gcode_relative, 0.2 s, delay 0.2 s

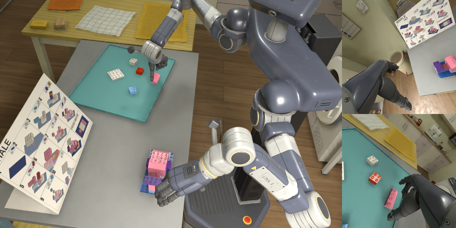R 383 -350 65, 0 0 -100, -38 -93 0, 64, tips 15 -5 125, 19 100 126, 5 47 99, -10 40 66, -22 39 60. L 391 404 281, 0 0 -100, -100 0 0, 96, tips 15 12 123, 21 -106 124, 4 -106 125, -13 -107 122, -28 -104 102. Base. Camera 508 794 1034, -13 -66 -74, -99 13 5

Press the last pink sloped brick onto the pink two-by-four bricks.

T1 G91 G1 X0.0 Y0.0 Z0.0 A0.0 B0.0 C0.0 S96.0
T1 M100 (middle) 0.4 4.8 -0.4
